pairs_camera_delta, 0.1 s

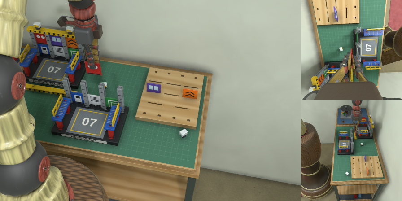R -202 -130 1245, 1 64 77, -20 75 -63, 3. Base. Camera 1094, 1 -65 -76

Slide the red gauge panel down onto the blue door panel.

position x=-51 y=+0 z=-21 rotation rx=-0.3 ry=-0.4 rz=+0.4 grip=-3 | base forward=+0 left=+0 turn_left=+0.0
